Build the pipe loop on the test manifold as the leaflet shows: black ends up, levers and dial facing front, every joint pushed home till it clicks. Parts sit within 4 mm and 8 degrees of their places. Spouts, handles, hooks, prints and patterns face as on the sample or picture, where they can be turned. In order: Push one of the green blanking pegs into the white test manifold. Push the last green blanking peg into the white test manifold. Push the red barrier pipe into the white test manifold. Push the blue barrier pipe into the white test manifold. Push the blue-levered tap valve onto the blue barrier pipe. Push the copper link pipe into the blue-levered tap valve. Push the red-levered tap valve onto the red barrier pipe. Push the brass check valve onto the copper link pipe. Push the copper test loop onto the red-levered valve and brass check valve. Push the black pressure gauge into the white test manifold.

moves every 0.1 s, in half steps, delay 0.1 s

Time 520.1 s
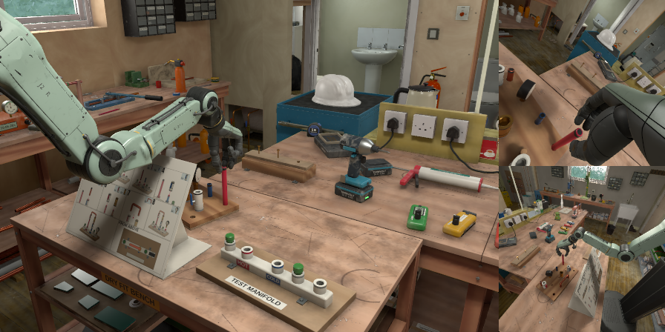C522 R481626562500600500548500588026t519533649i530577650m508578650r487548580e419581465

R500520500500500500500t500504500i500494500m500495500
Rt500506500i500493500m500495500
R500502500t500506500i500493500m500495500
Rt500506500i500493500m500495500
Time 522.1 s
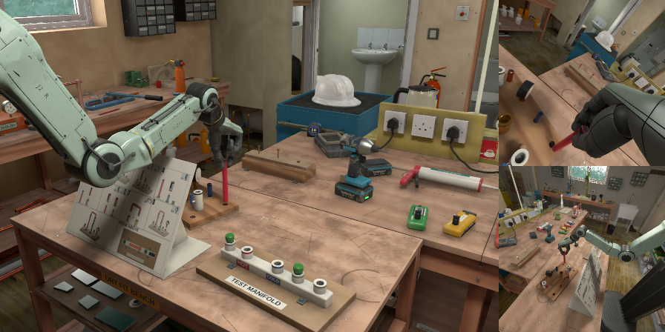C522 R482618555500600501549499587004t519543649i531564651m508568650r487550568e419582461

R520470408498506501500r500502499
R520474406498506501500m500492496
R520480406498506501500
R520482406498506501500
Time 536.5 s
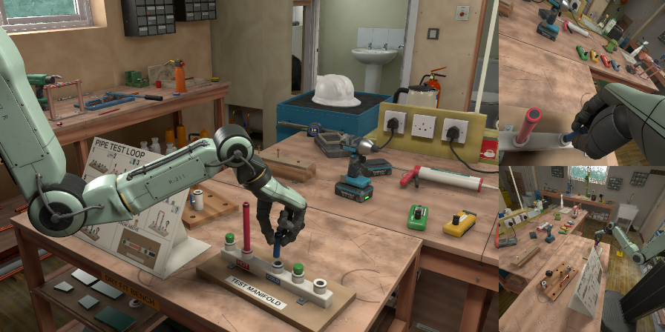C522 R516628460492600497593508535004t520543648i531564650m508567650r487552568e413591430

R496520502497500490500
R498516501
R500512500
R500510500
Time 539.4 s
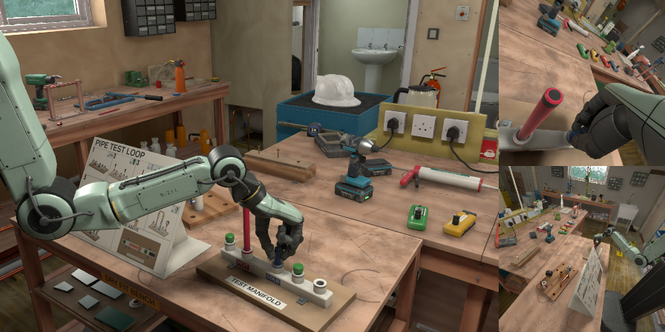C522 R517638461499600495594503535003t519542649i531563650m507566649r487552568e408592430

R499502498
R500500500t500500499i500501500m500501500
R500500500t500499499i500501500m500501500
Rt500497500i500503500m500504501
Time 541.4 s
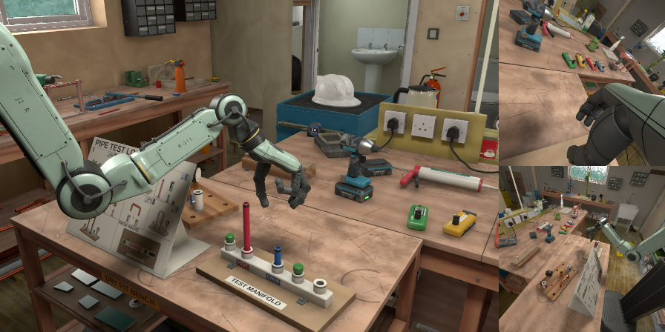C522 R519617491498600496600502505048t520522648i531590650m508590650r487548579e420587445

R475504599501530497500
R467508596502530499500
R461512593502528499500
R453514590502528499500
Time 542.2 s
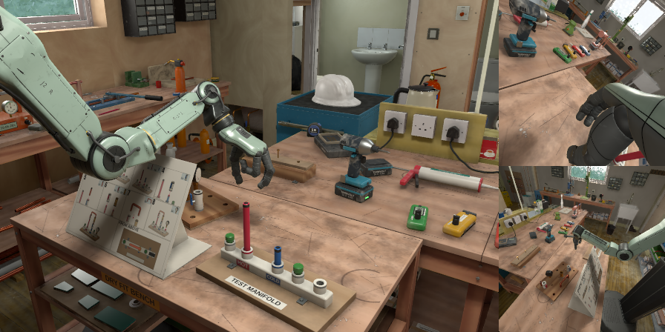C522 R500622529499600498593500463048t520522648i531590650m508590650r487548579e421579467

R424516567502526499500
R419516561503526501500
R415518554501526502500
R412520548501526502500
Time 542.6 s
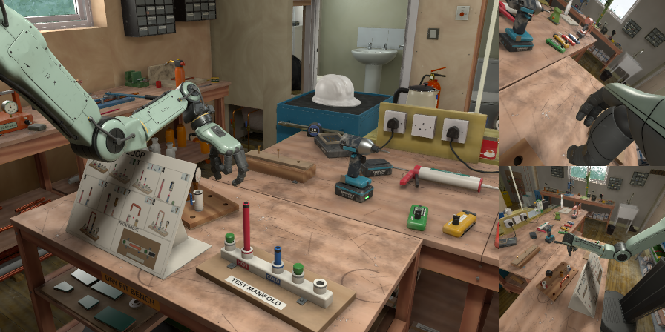C522 R480626545500600499581499442048t520522648i531590650m508590650r487548579e416572482

R412520544503524501500
R424522536500520500500
R439524525500516500500
R462524513501510502500
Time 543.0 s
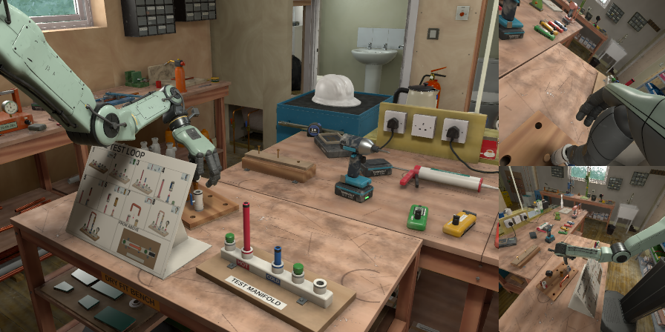C522 R463631553501600499571499430048t520522648i531590650m508590650r487548579e411567491

R482524505
R495514503
hold
hold
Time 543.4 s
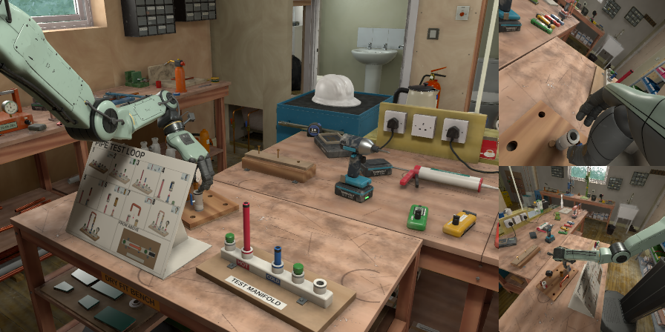C522 R461635554500600499570500429048t520522648i531590650m508590650r487548579e410566492

hold
R501522497t500502500i500498500m500498500
R501544497t500505500i500495500m500495500
R502542499t500505500
R500530500502500499500t500504500i500495500m500495500
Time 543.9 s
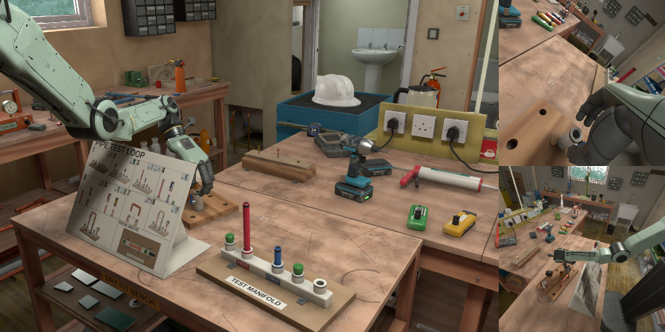C522 R461641553500600499570500429042t520525648i531587650m508587650r487548579e411565493

R500516500t500504500i500495500m500495500
Ri500495500m500495500
Rt500503500i500495500m500495500
Rt500504500i500495500m500495500
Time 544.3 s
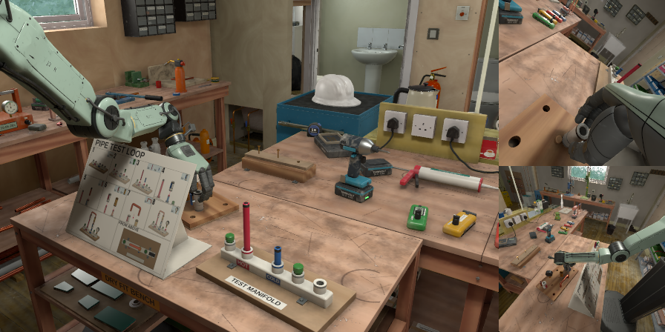C522 R461644554500600500570500429032t520529649i531581650m508581650r487548579e411565493

Ri500495500m500495500
Rt500504500i500495500m500495500
Rt500504500i500495500m500495500
Rt499504500i500495500m500495500
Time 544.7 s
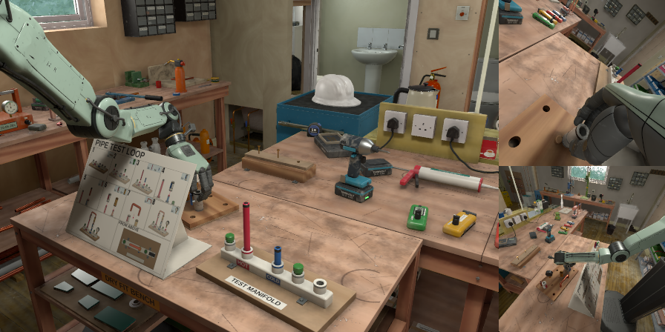C522 R461644554500600500570500429023t520533649i531575650m508575650r487548579e411565493

Rt500501500i500499500m500499500
Rt501512497i499495498m500495497r500500499
Rt502523493i498491496m499491495r500500496
Rt503530490i498487495m499487494
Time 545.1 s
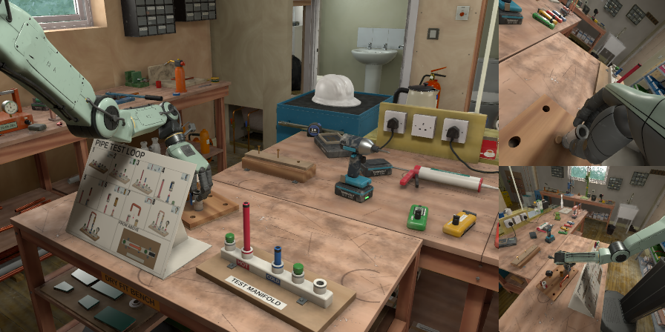C522 R461644554500600500570500429020t520534649i531573650m508573650r487548579e411565493

Rt503528490r500500496
Rt503528490i498486495m500486494r500500497
R500496500r500500497
R500486500r500501497
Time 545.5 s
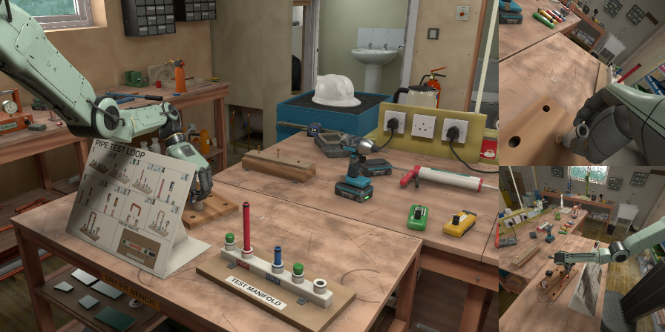C522 R461644554500600500570500429018t520536648i531573650m508573649r487548574e411565493

R502474499r500501497
R511460492
R526452482500498500500r500501497
R553456468500494500500
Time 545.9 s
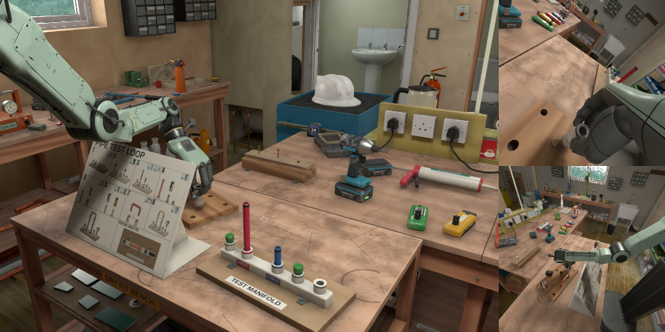C522 R462637552500600500570500429018t520536648i531573650m509573650r487549570e411568489

R574464452498492501500
R580470442498492501500r500502499
R578474438500492500500
R575476436501490497500
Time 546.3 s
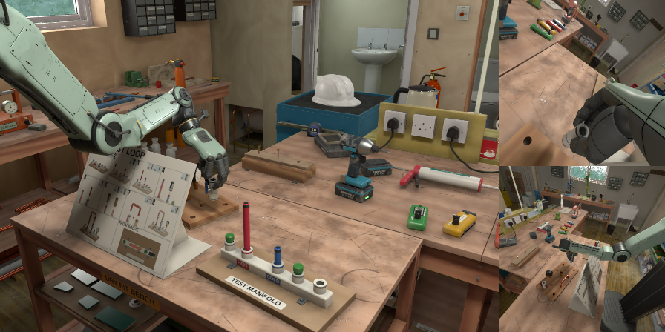C522 R478629542499600500574501433018t520536648i531573650m509573650r487551568e417574480

R572476430499490498500
R567478426499492498500
R565478425499492498500
R560478421499490498500
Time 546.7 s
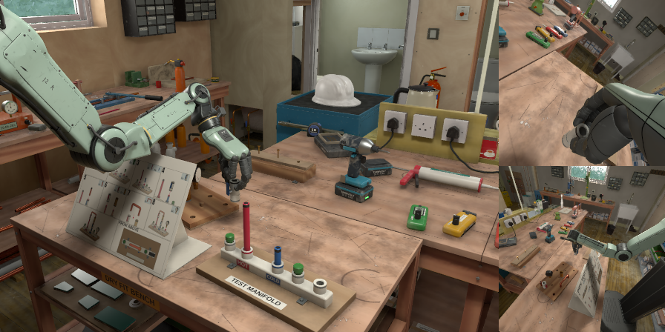C522 R492624528500600500578500438018t520536648i531573650m509573650r487552568e419577472

R555478417499490498500
R549480413499490498500
R546480412500492500500
R541480411500492500500
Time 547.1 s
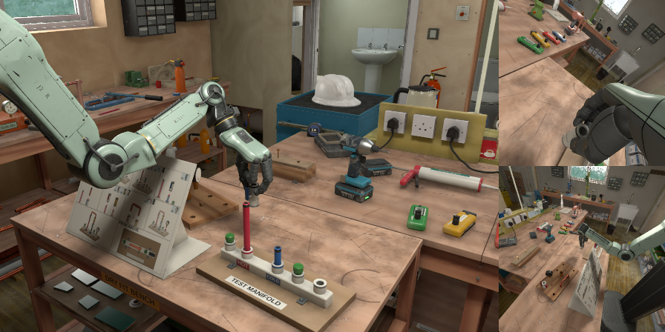C522 R505619509500600500583500445018t520536648i531573650m509573650r487552568e421582460

R536480406499490498500
R531482405499490498500
R526482403499490498500
R518486402499490498500
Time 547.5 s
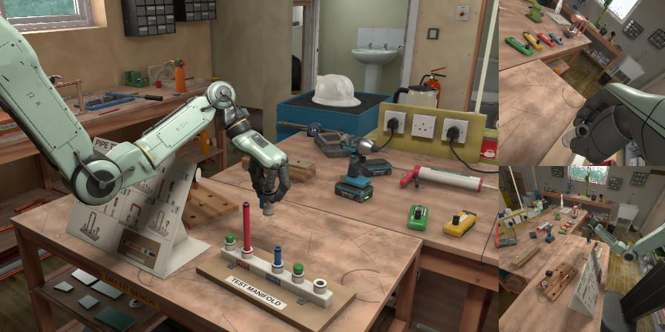C522 R514614486500600500588500452018t520536648i531573650m509573650r487552568e420587447

R514488402497492499500
R509494414498492501500
R504502430500492500500
R501512454
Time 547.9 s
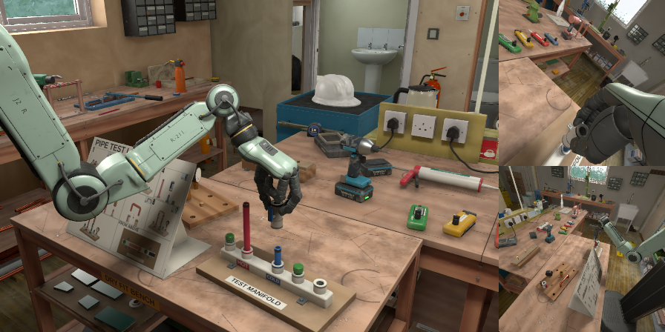C522 R517612467500600500591500458018t520536648i531573650m509573650r487552568e417589440

R500516478
R499514494
hold
hold
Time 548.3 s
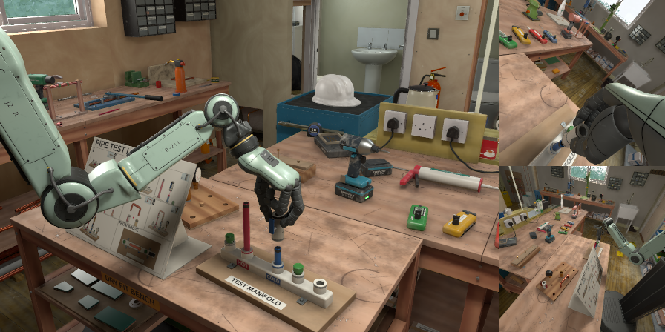C522 R517615461500600500591500459018t520536648i531573650m509573650r487552568e414590436

hold
R500510500499498498500
R498522501
R497524499
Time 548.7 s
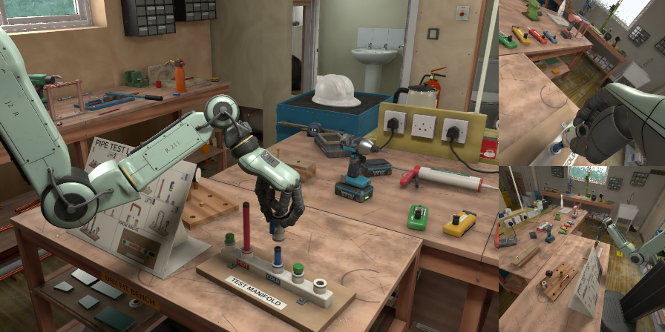C522 R517616461501600500591499460018t520536648i531573650m509573650r487552568e414590436

R497522499
R500518500
R500512500
R500510500
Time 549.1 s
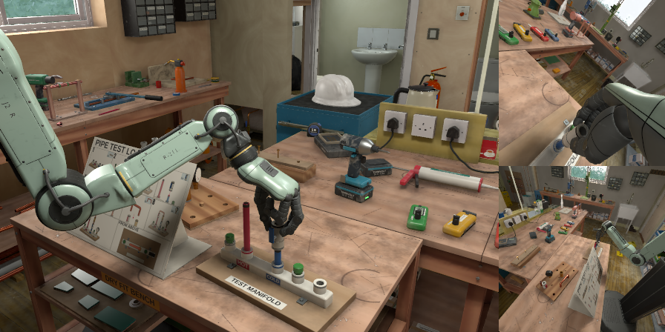C522 R517621461501600499592499460018t520536648i531573650m509573650r487552568e412590436

R500510500
R500506500
hold
hold
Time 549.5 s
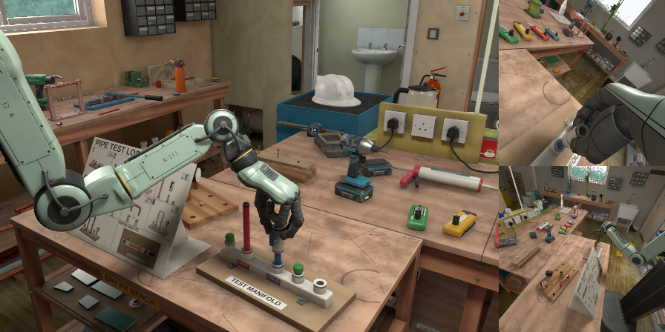C522 R517623461501600499592499460018t520536648i531573650m509573650r487552568e412591435

R500510500t504529490i497485495
R500518500
R498522501
R498522501
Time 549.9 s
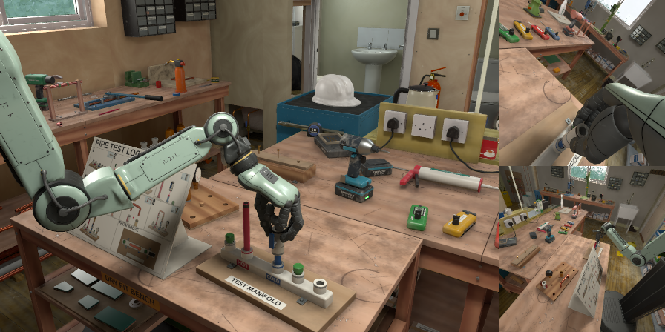C522 R517625461501600500592499460018t521536648i531573650m509573649r487552568e411591435

R500522500
R500522500
R499526498
R500526500
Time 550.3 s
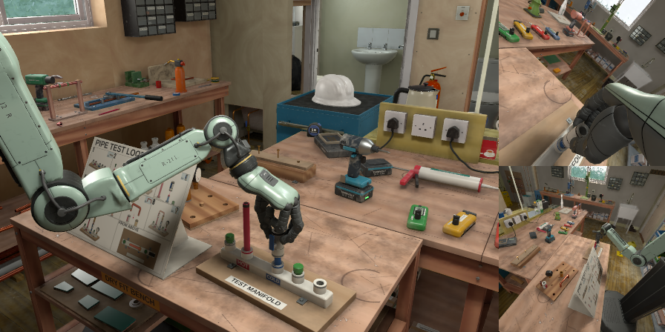C522 R517627461502600500592498460018t521536648i531572650m509573649r487552568e411591435

R497522499t502529489
hold
hold
R498508501
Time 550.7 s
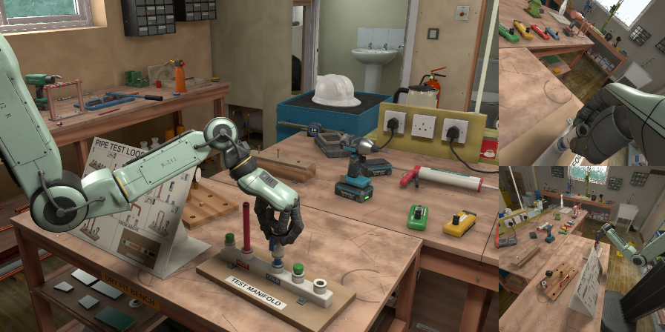C522 R517627461502600500592498460018t520536648i531572650m509573649r487552568e411591435

R498496501
R500494500
hold
hold
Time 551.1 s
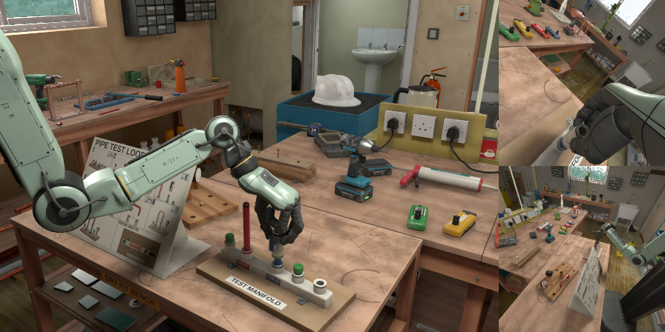C522 R517626461501600499592499460018t520536648i531572650m509573649r487552568e411591435

R497504499t501515496i499493498m499493497
R497508499t500499500i500499500m500499500
Ri500501500m500501500
R497502499
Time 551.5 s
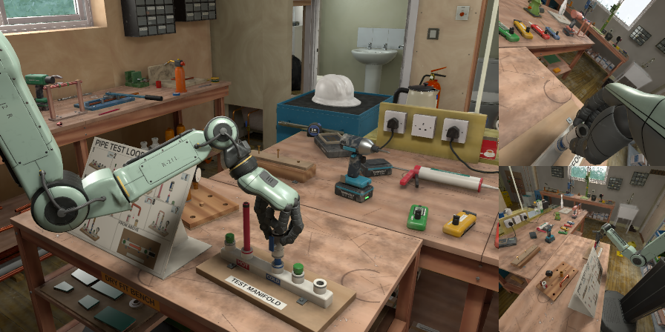C522 R517627461501600500592498460020t521534648i531573650m508573650r487552568e410591435

R498500501t500500499i500501500m500501500
R498498501498500501500t500499500i500501500m500501500
Rt500495500i500505500m500505500r500500501
Rt499492500i499511499m500511499r500498505
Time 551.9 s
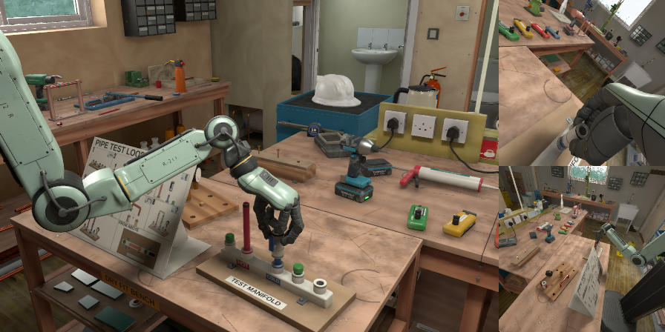C522 R517626461501600499592499460025t521532648i531576650m509576650r487552568e411591435

Rt499491500i499514499m500514499r500497508
Rt499495500i499509500m500509500r500497508
Rm500503501r500499506
R500496500t500504501i500499501r500500504
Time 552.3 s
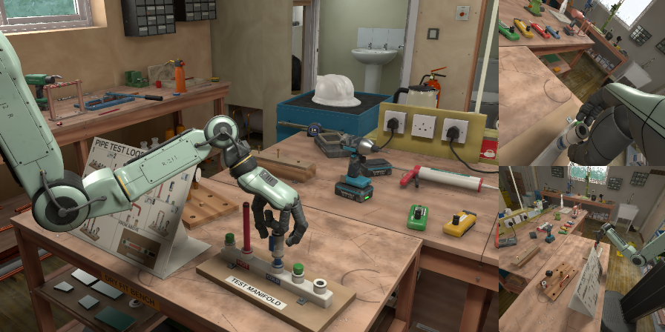C522 R517626461501600499592499460045t519524648i530589650m509589649r487548577e411591435

R500486500i500496500m500496500
R500472500t500501500i500499500m500499500
R499454507500496500500t500508498i500495499m499495499r500500499
R497442520500490500500t500501500i500498500m500499500r500500501
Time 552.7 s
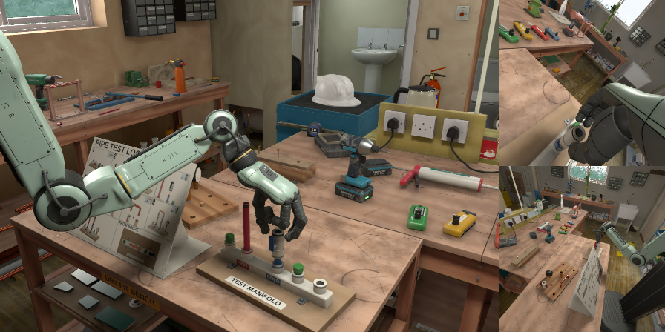C522 R517620461501600499592499461038t520528648i530586650m508586650r487549579e412590436

R493448547500480500500t500503500m500499500
R490462571501470502500t501511498i500494499m500495499r500500498
R488476581501464502500t500499500i500499500m500499500r500499500
R487484582500464500500
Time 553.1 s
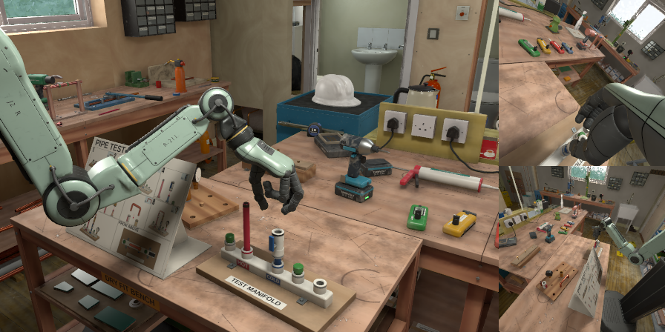C522 R515611475501600499598499481026t520536647i530581649m508582649r487549578e415589439

R483492584500464500500t499492501m500502501r500500502
R481494584501464502500
R479496584503464501500
R479498584503462501500
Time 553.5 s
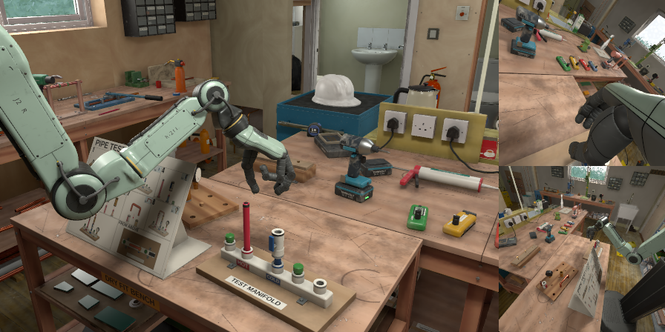C522 R510609494501600499600499509035t519529648i530583650m508584650r487548580e416588443

R476500583501464502500
R472500585501464502500
R471502586502464499500
R471502586502464499500
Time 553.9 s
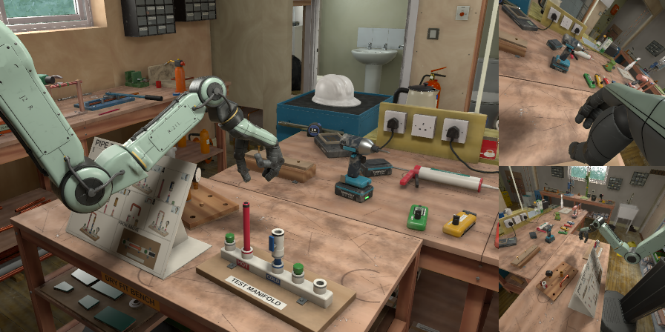C522 R504610513501600499593500537036t519529648i530583650m508584650r487548580e417587448

R468502585503464501500
R465502584503464501500
R463504585501464502500
R462502586501464502500
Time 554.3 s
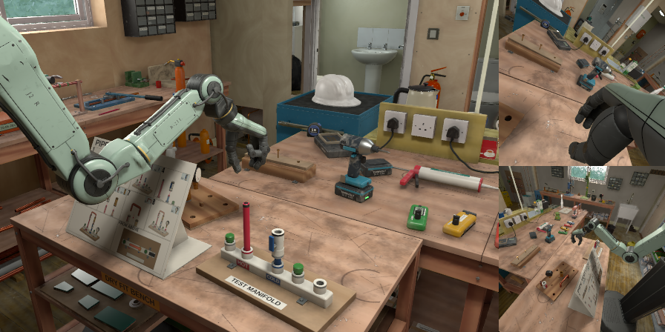C522 R497610532501600499579500561036t519529648i530583650m508584650r487548580e419585454

R457502586503464501500
R456502584503464501500
R453502583503464501500
R451502582503464501500
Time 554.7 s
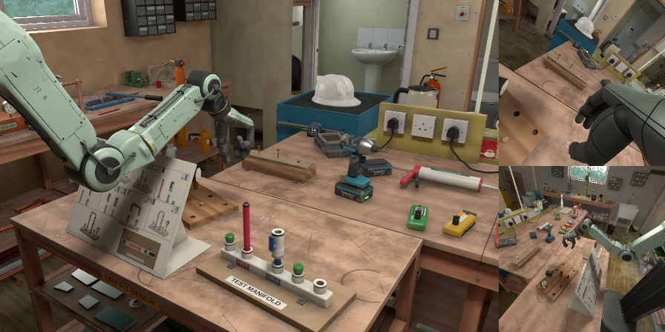C522 R488610549500600499562500579036t519529648i530583650m508584650r487548580e420582460

R449502583500464500500
R446502583500464500500
R445502581503464501500
R444504582503464501500
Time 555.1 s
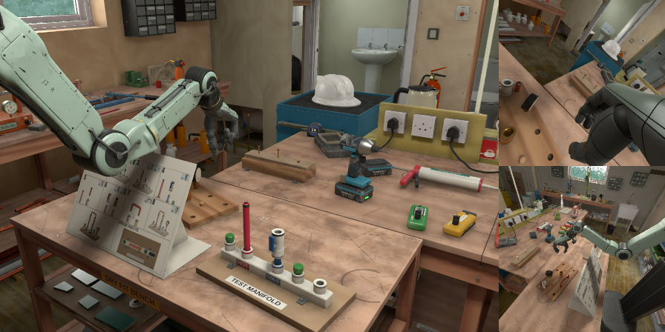C522 R476611568501600499537500593036t519529648i530583650m508584650r487548580e422578469

R439504582503464501500
R437504578501464502500
R436506577501464502500
R435506577503466501500
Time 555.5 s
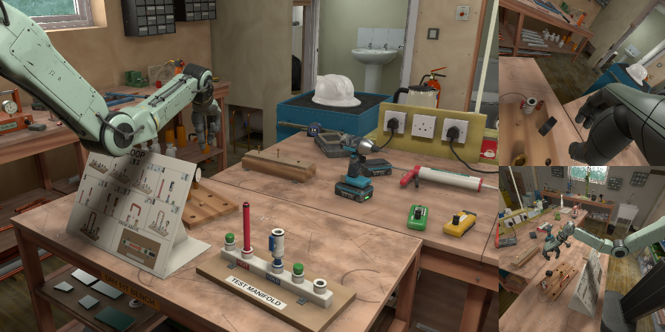C522 R463612586500600499510501600036t519529648i530583650m508584650r487548580e422571480

R431508575502466499500
R430510573502464499500
R439514564501470502500
R449516549501476502500
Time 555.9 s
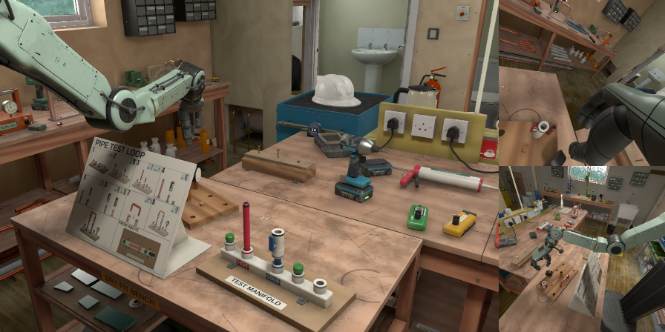C522 R447614602501600500483500598036t519529648i530583650m508584650r487549580e422561494

R465516532503484501500
R481516519503490501500
R490510507
hold
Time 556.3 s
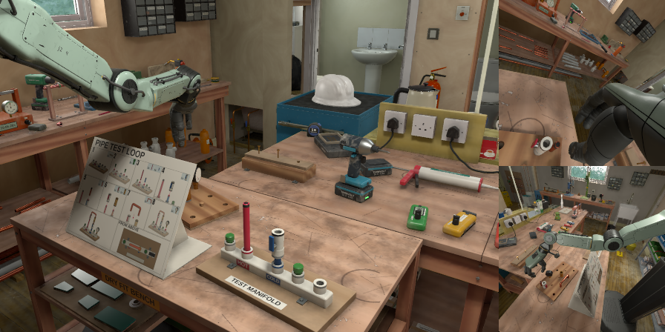C522 R440617609500600500471500596036t519529648i530583650m508584650r487549580e421551502

R501502497500500500500
R502500499
hold
R500500500
hold
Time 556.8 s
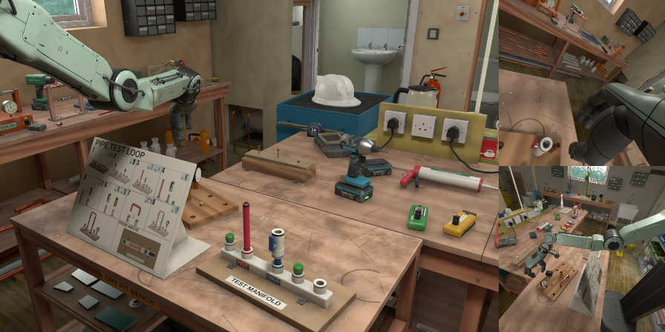C522 R440617609500600500471500596036t519529648i530583650m508584650r487549580e421551502

R500504500
R500516500e500516500
R500532500e500536500
R500546500e500544500
